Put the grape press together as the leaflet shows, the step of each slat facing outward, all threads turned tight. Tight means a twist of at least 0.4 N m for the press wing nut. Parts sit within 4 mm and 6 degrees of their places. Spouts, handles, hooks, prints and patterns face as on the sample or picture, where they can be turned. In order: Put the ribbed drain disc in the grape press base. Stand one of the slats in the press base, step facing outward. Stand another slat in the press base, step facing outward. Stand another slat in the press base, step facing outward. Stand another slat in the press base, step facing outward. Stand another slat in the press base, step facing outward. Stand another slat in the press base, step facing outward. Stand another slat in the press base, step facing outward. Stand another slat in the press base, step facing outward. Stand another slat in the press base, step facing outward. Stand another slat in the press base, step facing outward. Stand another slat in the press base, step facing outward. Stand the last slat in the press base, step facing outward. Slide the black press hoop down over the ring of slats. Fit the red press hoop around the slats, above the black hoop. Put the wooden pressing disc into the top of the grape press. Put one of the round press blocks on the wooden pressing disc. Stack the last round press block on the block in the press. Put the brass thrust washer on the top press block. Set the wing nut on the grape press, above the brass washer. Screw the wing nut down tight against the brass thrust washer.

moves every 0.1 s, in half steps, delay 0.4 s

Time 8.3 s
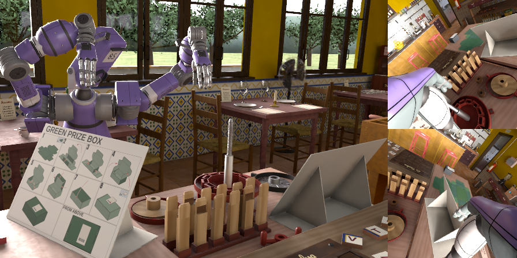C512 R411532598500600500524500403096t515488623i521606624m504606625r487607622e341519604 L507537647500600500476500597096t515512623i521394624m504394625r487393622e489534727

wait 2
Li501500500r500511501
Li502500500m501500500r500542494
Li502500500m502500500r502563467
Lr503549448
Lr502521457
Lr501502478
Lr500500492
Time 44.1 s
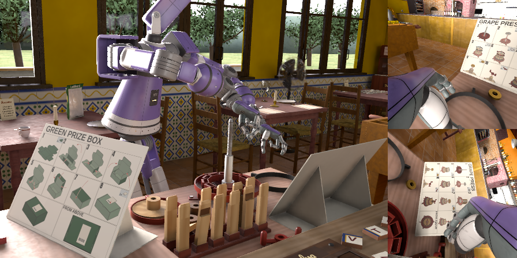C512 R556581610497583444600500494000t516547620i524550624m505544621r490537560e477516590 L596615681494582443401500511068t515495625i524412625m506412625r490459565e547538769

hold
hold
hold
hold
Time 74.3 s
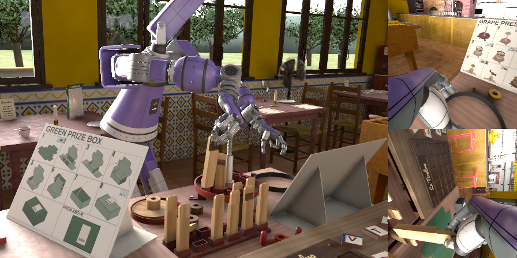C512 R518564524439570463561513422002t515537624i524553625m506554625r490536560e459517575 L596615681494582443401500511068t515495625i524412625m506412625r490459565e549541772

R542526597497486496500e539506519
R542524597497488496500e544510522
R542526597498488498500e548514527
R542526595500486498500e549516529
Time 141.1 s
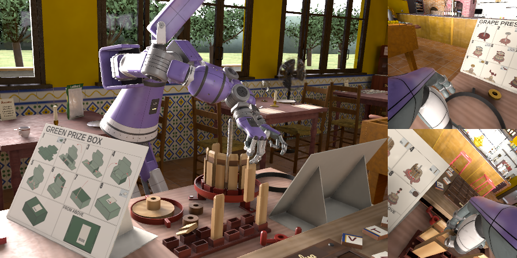C512 R551586562489599492557500418002t516538624i526555625m506555626r490533567e471515581 L596615681494582443401500511068t515495625i524412625m506412625r490459565e549541772

R520420540500504500500
R534448566500510500500
R545482584500514502500
R547510590498514502500e569496555
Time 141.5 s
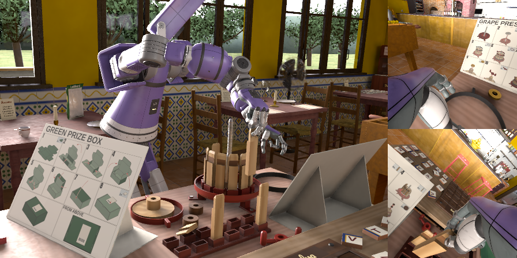C512 R551563562489599492557500418002t516538624i526555625m506555626r490533567e468504581 L596615681494582443401500511068t515495625i524412625m506412625r490459565e549541772

R546526594500512500500e569504557
R546526594500512500500e565510561
R538530594500512500500
R532528598500514498500
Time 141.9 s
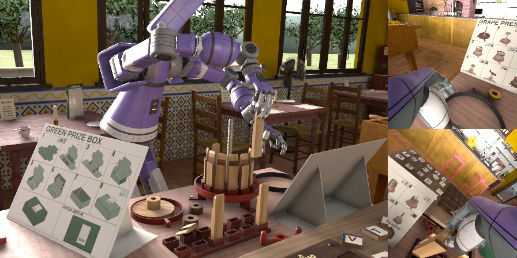C512 R559554577487599493550501414002t516538624i526555625m506555626r490533567e476498588 L596615681494582443401500511068t515495625i524412625m506412625r490459565e549541772

R523530600500514500500
R512532599500512500500
R502534601500512500500e537540547
R494534600500514500500e534558542
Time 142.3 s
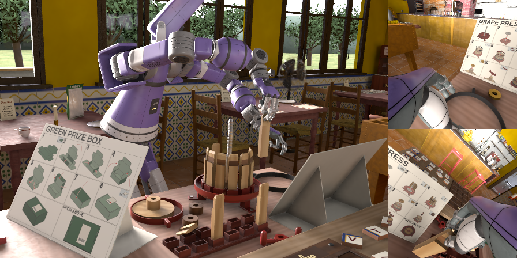C512 R568560598487599494542500409002t516538624i526555625m506555626r490533567e490500601 L596615681494582443401500511068t515495625i524412625m506412625r490459565e549541772

R486534597500514500500e528566536
R475536595500512500500e524556537
R457540583500514500500e514544524
R438542563500516500500e503534504
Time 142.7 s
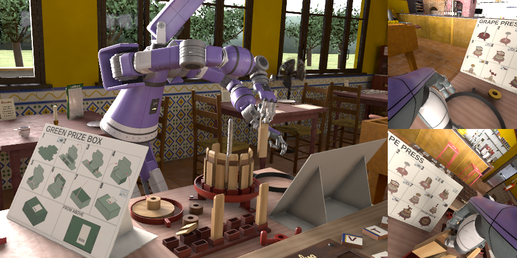C512 R570567620487599496532500405002t516538624i526555625m506555626r490533567e500507613 L596615681494582443401500511068t515495625i524412625m506412625r490459565e549541772

R420544536500516502500e493522481
R408542509500514502500e482518458
R404538492500512502500e476516447
R411534487500512502500e477500453
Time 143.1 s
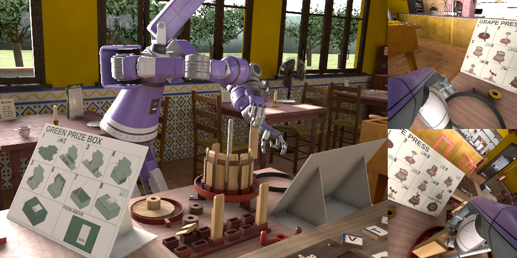C512 R563575639487599497522500402002t516538624i526555625m506555626r490533567e505519619 L596615681494582443401500511068t515495625i524412625m506412625r490459565e549541772

R436532489500510502500e484486472
R465526493500508502500e492480489
R485516494e497488496
Re500496498
